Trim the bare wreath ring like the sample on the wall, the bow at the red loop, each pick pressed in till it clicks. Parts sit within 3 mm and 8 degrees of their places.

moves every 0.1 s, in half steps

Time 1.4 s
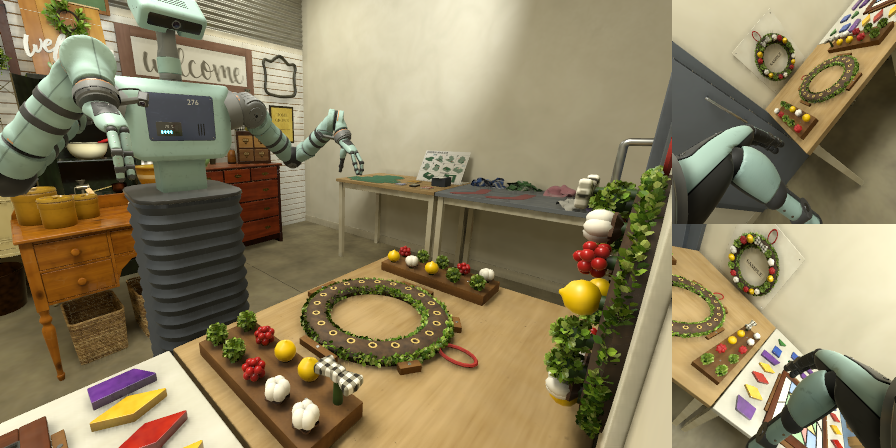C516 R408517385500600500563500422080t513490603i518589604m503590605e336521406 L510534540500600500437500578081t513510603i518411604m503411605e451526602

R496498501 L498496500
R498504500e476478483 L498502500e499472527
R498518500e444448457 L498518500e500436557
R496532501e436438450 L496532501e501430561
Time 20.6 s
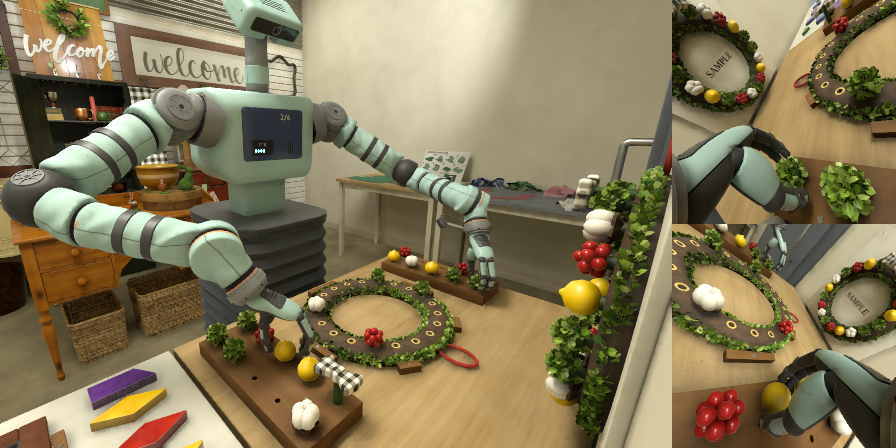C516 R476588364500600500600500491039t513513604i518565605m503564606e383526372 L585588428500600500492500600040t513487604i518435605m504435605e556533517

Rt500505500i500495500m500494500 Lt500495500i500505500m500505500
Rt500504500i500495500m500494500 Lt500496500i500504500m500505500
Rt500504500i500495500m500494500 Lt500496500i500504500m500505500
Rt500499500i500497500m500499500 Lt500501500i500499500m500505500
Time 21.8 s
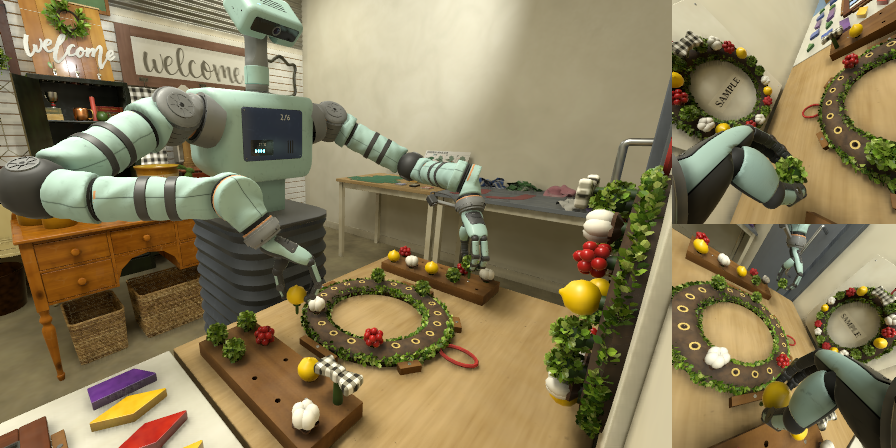C516 R481571382500600500600500491029t513517604i518559605m503558605e384522370 L572571415500600500492500600030t513483605i518440605m504441606e559527511

R523496599 L426496428t502479494i499513496m500508497
R521498602 L426496428
R521504600 L426502430
R520514596 L428514431
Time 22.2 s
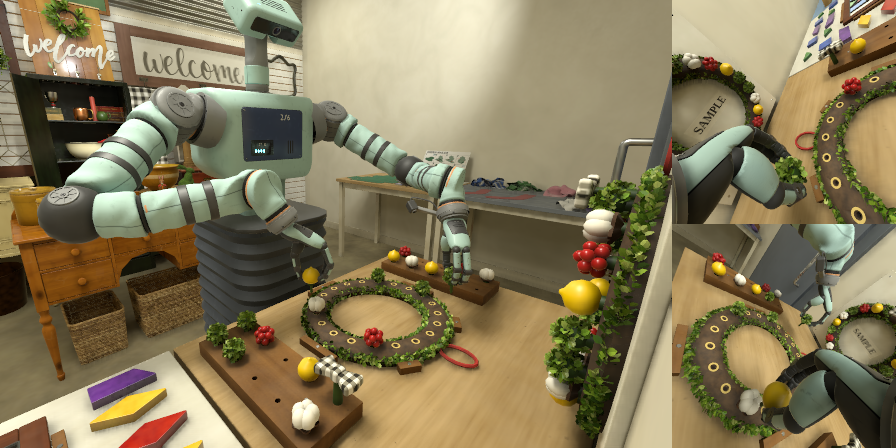C516 R486572403500600500600500491029t513517604i518559605m503558605e394533373 L556572398500600500492500600030t513483604i517440605m503441605e554529497

R516528578 L444528446
R510542547 L465540469
R505538522 L483538485
R500520510 L493520497
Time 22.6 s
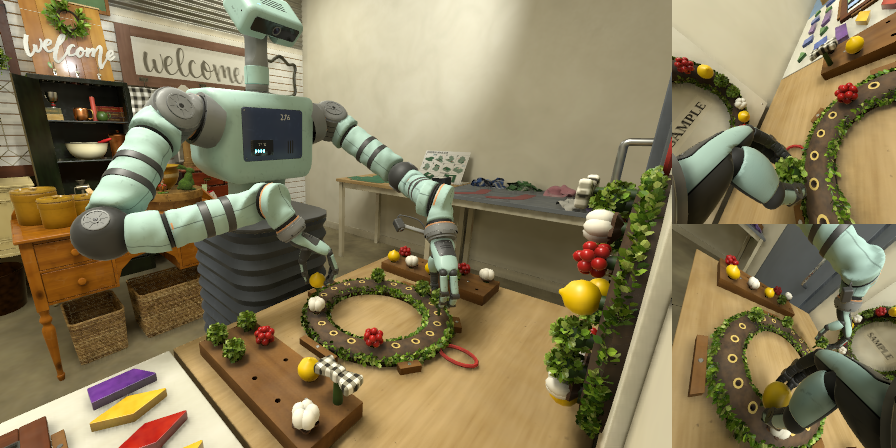C516 R488580412500600500600500491029t513517604i518559605m503558605e399542379 L549580391500600500492500600030t513483604i517440605m503441605e548532488

R499506504 L498506502
hold
hold
hold
R500506500 L498506502
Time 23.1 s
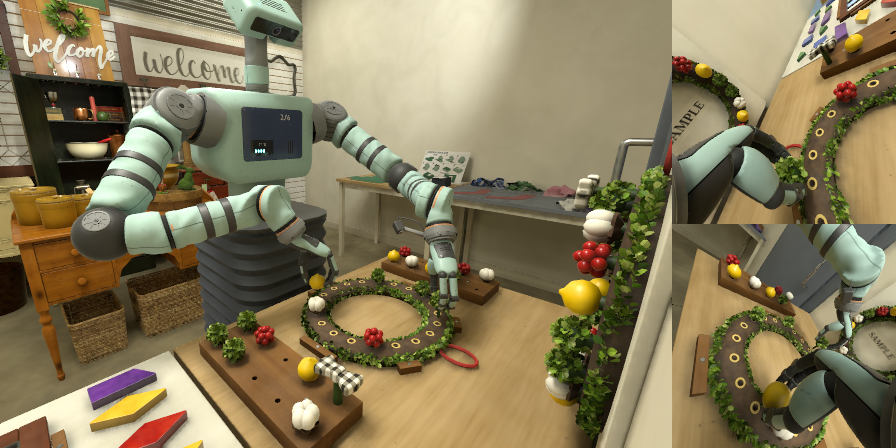C516 R488581412500600500600500491029t513517604i518559605m503558605e399543380 L549581391500600500492500600030t513483604i517440605m503441605e547533488

R500516500 L498518502
R500524502 L498524500
R498526502 L498524502
R498524502 L500524502
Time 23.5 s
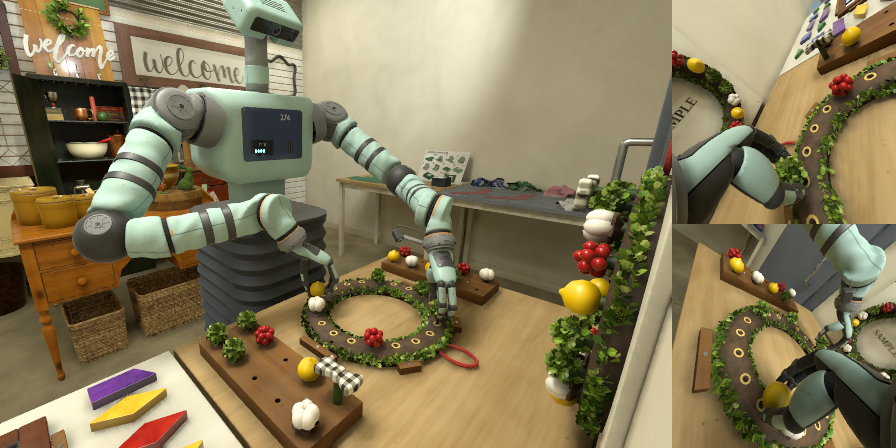C516 R488586412500600500600500491029t513517604i518559605m503558605e398544381 L549586391500600500492500600030t513483604i517440605m503441605e546535488

R500522502 L498522502
R500518502 L498518502
R498512500 L498512500
R498510500
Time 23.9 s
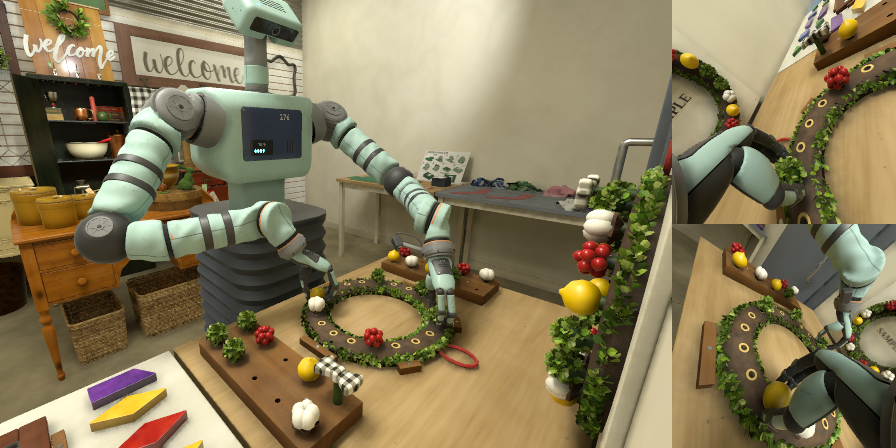C516 R488589412500600500600500491029t512517604i518559605m503558605e397546383 L549590391500600500492500600030t513483604i517441605m503441605e544536487

L500508502
hold
hold
R500506500t501511498i500494499m500496499 Lt501489498i500506499m500503499
R500502500t500499500i500499500m500499500 L498504502t500499500i500500501m500501500
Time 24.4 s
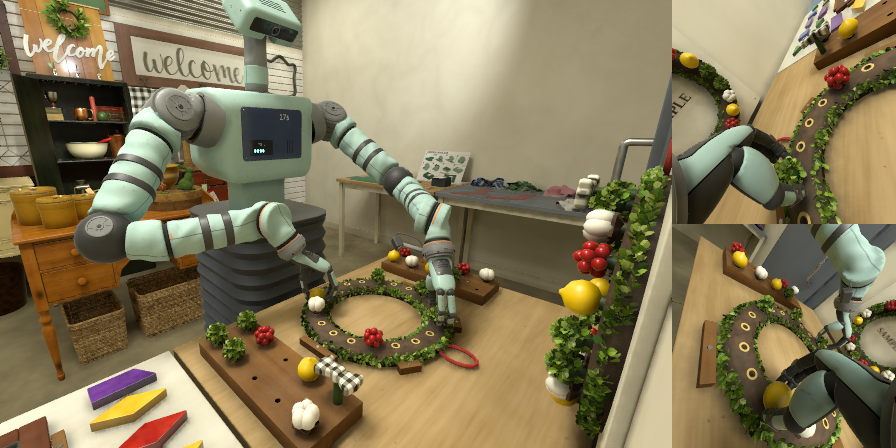C516 R488590412500600500600500491029t512516604i518559605m503558605e397546382 L549590391500600500492500600030t512483604i517441605m503441605e544536487

R500500500i500501500m500501500 L498500502t500501500i500499500m500499500
R500498500t500499500i500502500m500502500 L500498502t500502500i500499500m500498500
R498482502t500499500i500503500m500503500 L498482502t500502500i500498500m500498500
R498458502t500498500i500503500m500503500 L498458502t500502500i500497500m500497500
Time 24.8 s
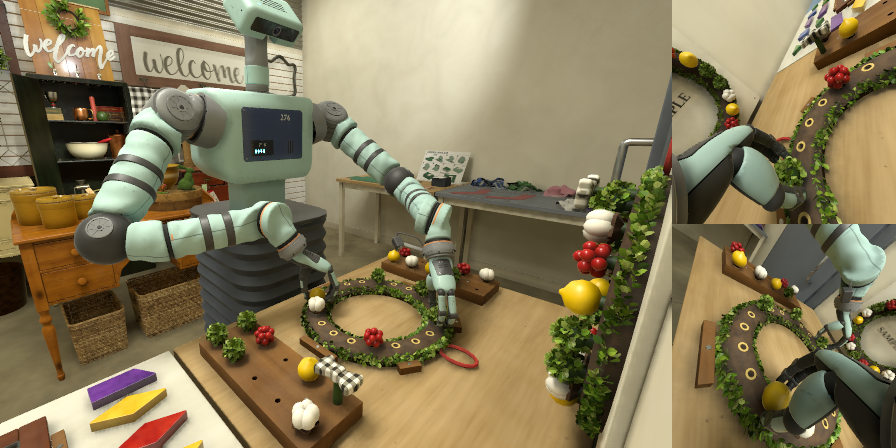C516 R488588412500600500600500491034t512514605i518561605m503560605e398545382 L549589391500600500492500600035t512486604i517439605m503439605e545536487

R490440492500502500500t500495500i500506500m500507500 L502440512t500504500i500494500m500494500
R478436472t500497500 L515436532
R463450449500502500500m500505500 L526448554t501502500m501496500
R449474431500504500500 L536470574
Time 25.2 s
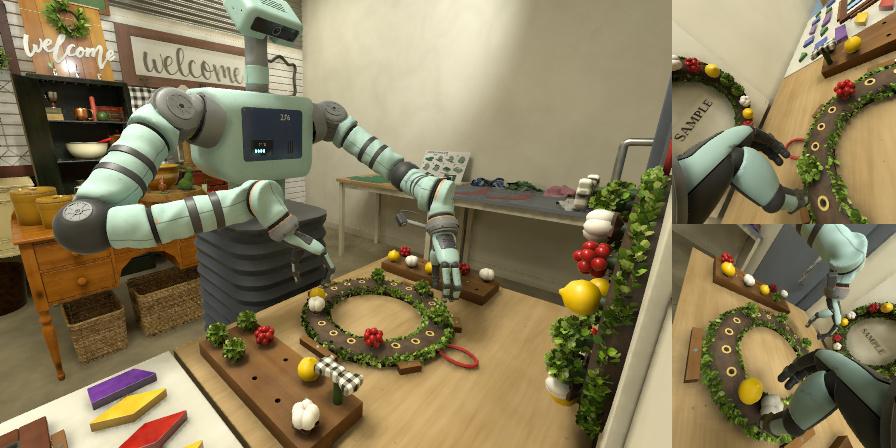C516 R483577405500600500600500490043t512510605i518567605m503567605e393537376 L552577398500600500492500600044t512489604i517433605m503434605e551532494

R442490420500504500500 L542488585
R442496416498504500500t500501500 L545496589
R442498416498506500500 L545498589
R440498417500506500500 L545498589
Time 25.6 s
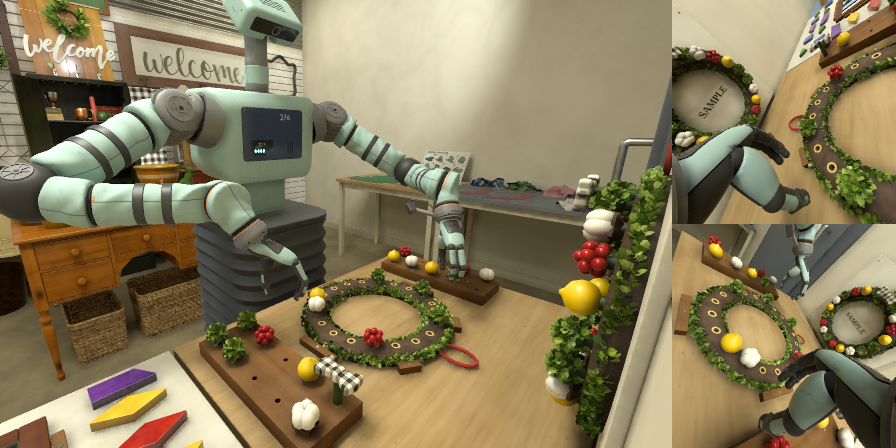C516 R471576387500600500599500486044t512511604i518567605m503567605e376522373 L562575416500600500492500600044t513489604i517433605m504433605e557531513

R440500419500504502500 L545500589
R442502418500504502500 L545502587
R448510425500504500500 L540512575
R459526443 L530528557
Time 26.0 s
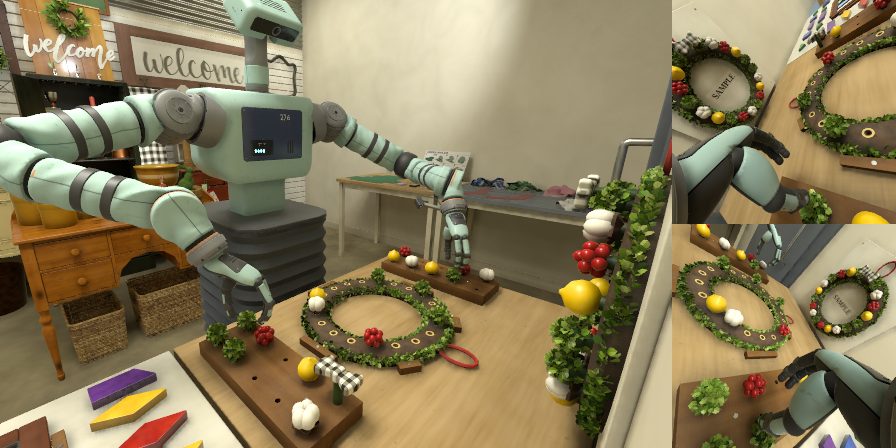C516 R458577369500600501599500484043t512511604i518567605m503567605e366508374 L571577435500600500492500600044t513489604i517433605m504433605e558527530

R474538465498502500500 L518538537
R489542486 L507542515
R498538498 L501538504
R498528502 L498526502
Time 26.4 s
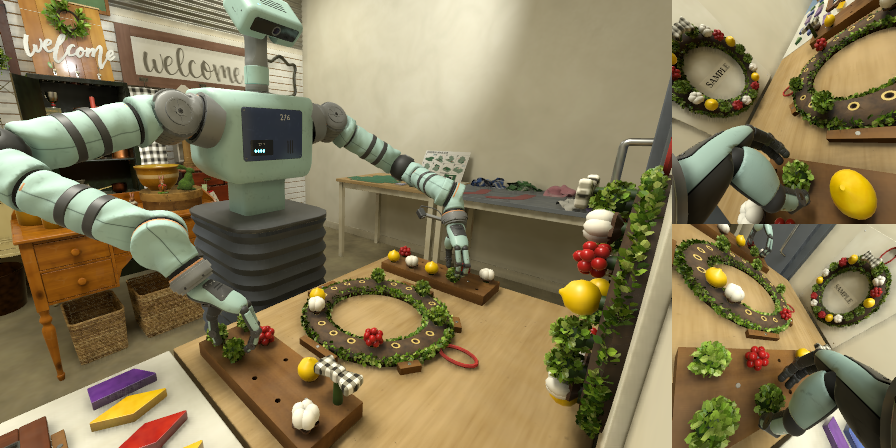C516 R455586364500600500599500483043t512511604i518567605m503567605e366511375 L574586439500600500492500600044t513489604i517433605m504433605e556530532

R499514504 L498514500
R498504502 L498504500
hold
hold
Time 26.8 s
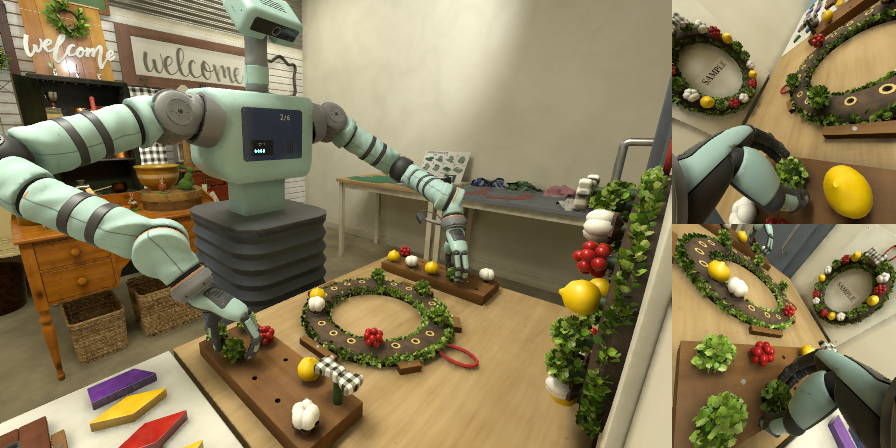C516 R455588364500600500598500483043t512511604i518567605m503567605e366513375 L574588439500600500492500600044t513489604i517433605m504433605e555531532

hold
R500498502t500505500i500495500m500495500 L498498502t500494500i500505500m500505500
R500500502 L498500502
R498500502t500505500i500495500 Lt500494500
Rt500504500i500495500m500495500 Lt500496500i500504500m500504500
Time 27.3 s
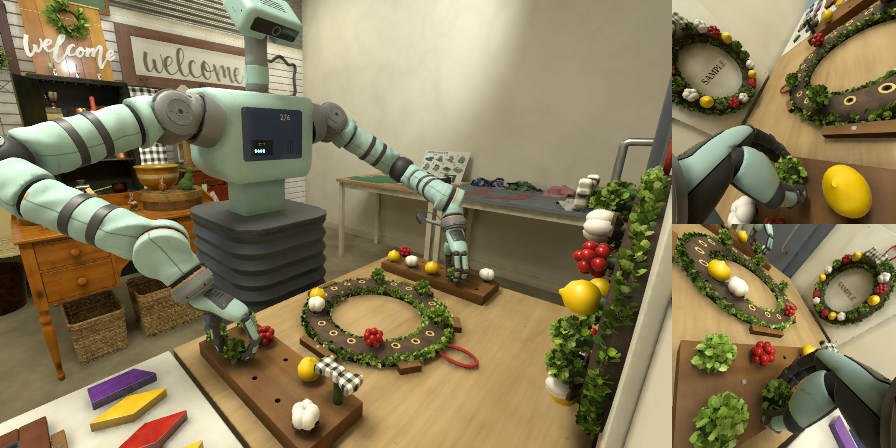C516 R455589364500600500598500483034t512516605i518562605m503563605e366513375 L574589439500600500492500600034t513484604i517437605m504437605e555532532

Rt500504500i500495500 Lt500496500i500504500m500504500
Rt500499500i499500500m500495500 Lt500501500i500499500m500505500
R500484502t500501500i500499500m501500500 L500484502t500493499i500503500m500501500
R500460502t501509499i500494499m501498500 L500460502t501485497i500508498m500503499
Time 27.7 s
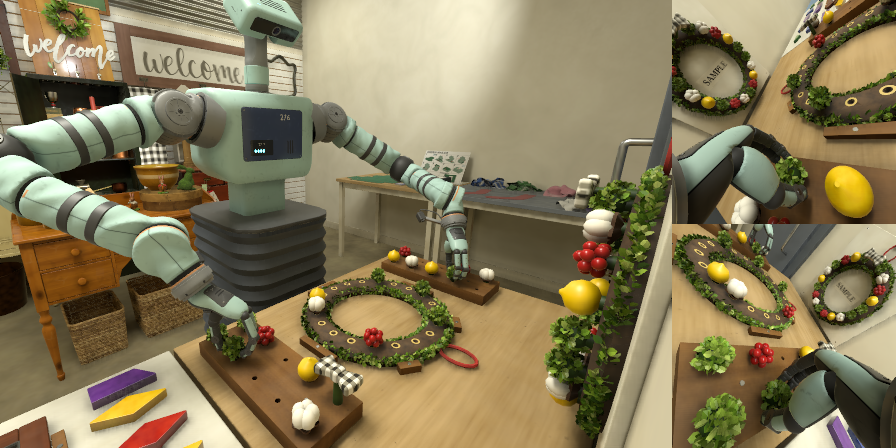C516 R455586364500600500598500483033t512515605i518561606m503560605e366513375 L574586439500600500492500600032t513484605i517439605m504439606e555531532

R507438503t501516497i500490498m500497499 L492440500t501482496i500511498m500504498
R519424504t501516497i499490498m500496499 L480428500t501483496
R543432509t501516496i499489497m500495498 L456434497t501481495i500513497m500507498
R570456514 L431454494t501479494
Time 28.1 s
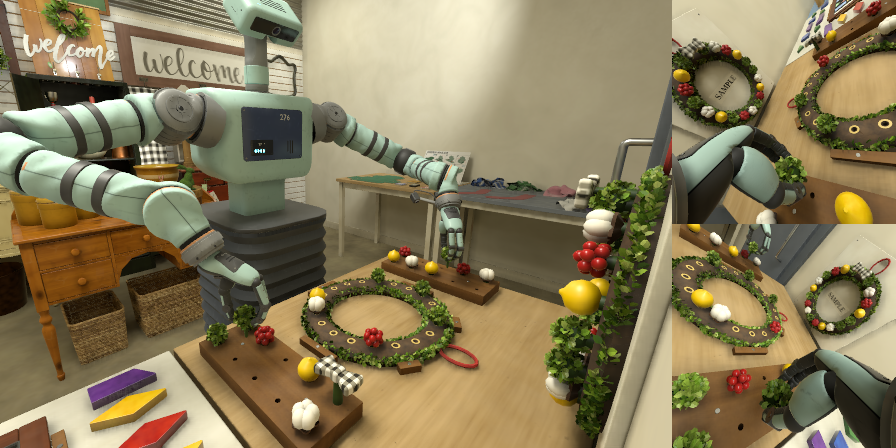C516 R462573366500600500598500483030t512518605i518560605m503559605e368506372 L567573438500600500492500600030t513482604i518439605m504439605e558525534

R589476516 L414476491
R595490517 L406490489
R597496516t502517496i500488497 L404496490
R596496519t502519496i500487497m500494499 L404496492
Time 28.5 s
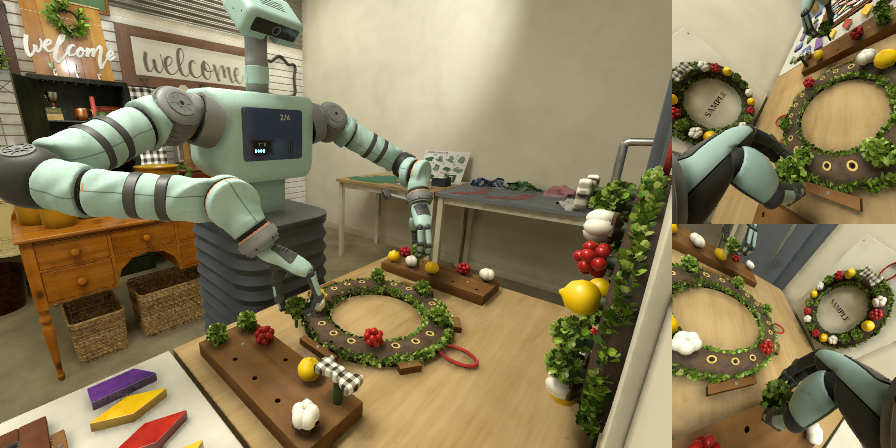C516 R484571369499600500598501483029t512517604i518560605m503559605e385517367 L546571436500600500492500600030t512481604i518439605m503439605e557528532

R596494519t502521494i499486496m500493498 L402498492
R596496519t502522494i499485496 L402498492
R595496517 L404496492
R595496517 L404496492
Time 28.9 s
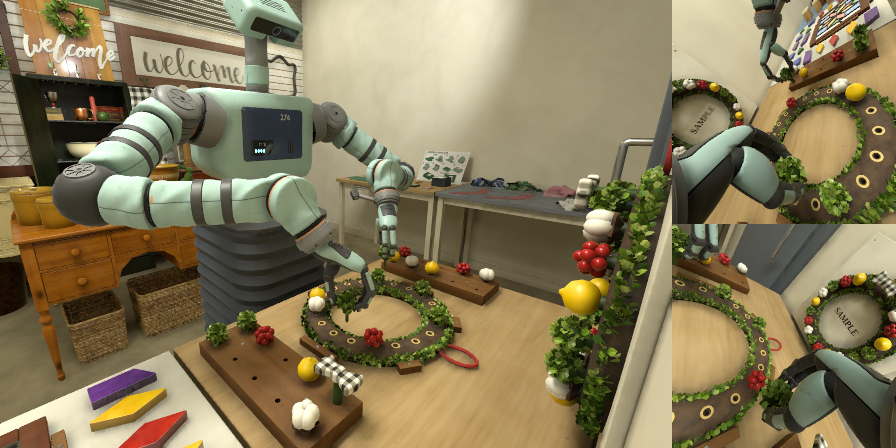C516 R505571372499600500598501483029t512518604i518560605m503559605e407524367 L525571433500600500492500600030t512481604i518439605m503439605e554535525

R595498517 L404498490
R597498516 L404498490
R595504517 L406504491
R590516518 L409518493
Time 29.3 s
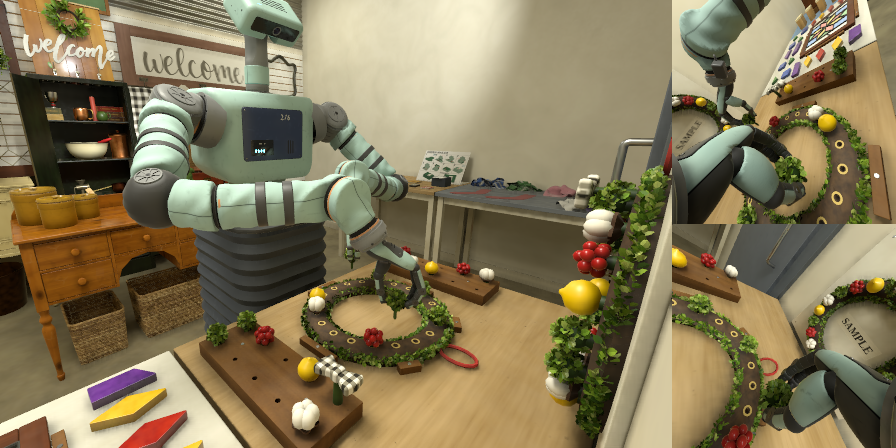C516 R527572376499600501599501483029t512518604i518560605m503559605e428526371 L505572431500600500492500600030t512481604i518439605m503439605e546545514

R570528514 L427532495
R540540508 L458540496
R517538503 L480534500
R504522501 L492520502
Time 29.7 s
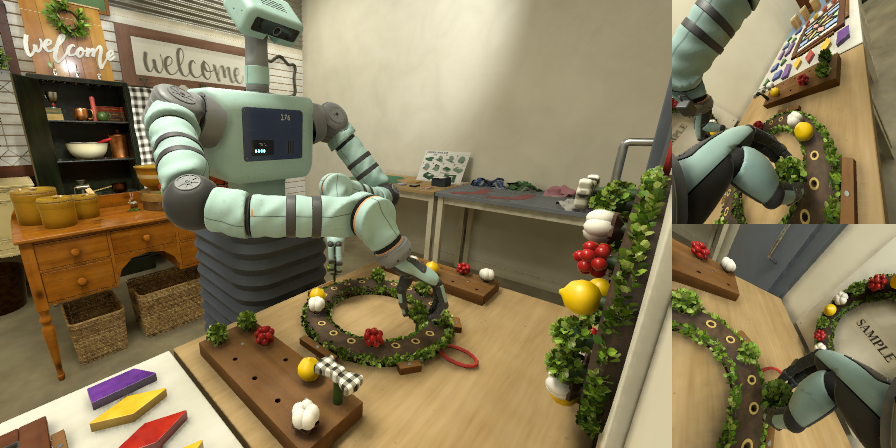C516 R535580378499600500599501483029t512518604i518560605m503559605e439529377 L496580430500600500492500600030t512481604i518439605m503439605e539551511

R498506500
hold
R498498500
hold
hold
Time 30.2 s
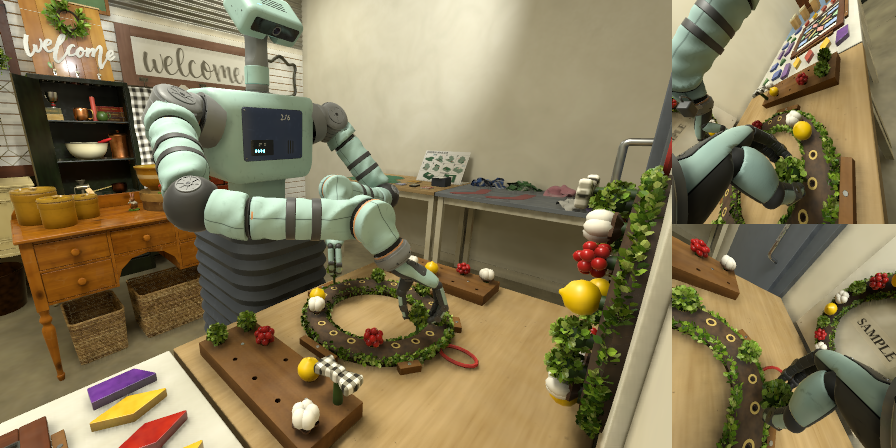C516 R535581378500600500598500483029t512518604i518560605m503559605e439529378 L496581430500600500492500600030t512481604i518439605m503439605e538551512

R498506498 L498508502
R498516498 L498518500
R498522500 L500524500
R498526500 L500526502
